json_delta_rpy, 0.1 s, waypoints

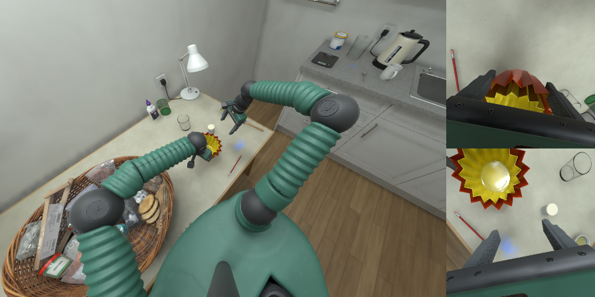R 419 -471 235, 32 12 -94, 91 -30 28, 82. L 431 -274 170, 30 -21 -93, 95 18 27, 95. Base. Camera 80 -55 845, 36 -40 -84, -75 -66 0

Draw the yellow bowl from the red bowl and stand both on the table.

{"right": {"position": {"x": -1.9, "y": 10.7, "z": -9.0}, "rotation": {"roll": -0.7, "pitch": 1.9, "yaw": 3.5}}, "left": {"position": {"x": 3.8, "y": -28.2, "z": -10.4}, "rotation": {"roll": -0.5, "pitch": 0.7, "yaw": -1.5}, "grip": 0.83}, "base": {"forward": 0.5, "left": -0.8, "turn_left": 0.0}}
